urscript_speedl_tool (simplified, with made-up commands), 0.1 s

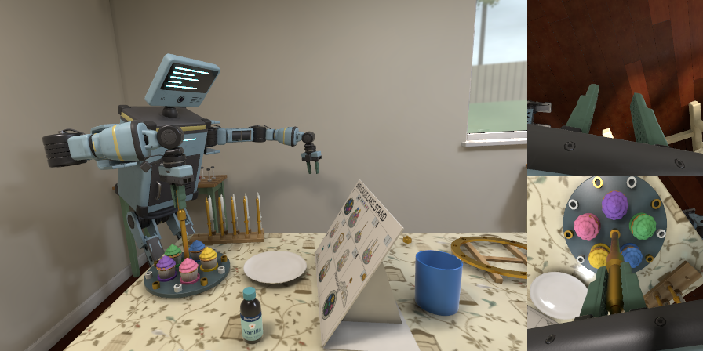R -274 234 830, 0 100 1, -77 0 64, 15. L 283 318 1663, 12 99 2, 78 -8 -62, 40. Base. Camera 470, -1 19 98, 100 6 0

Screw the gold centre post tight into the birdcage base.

right: speedl(in_tool([-0.007, -0.003, 0.000, 0.00, 0.00, 0.00]), a=5)
right: rq_move(185)
left: speedl(in_tool([0.000, 0.000, 0.000, 0.00, 0.00, 0.00]), a=5)
left: rq_move(163)
set_base([0.000, 0.000, 0.00])
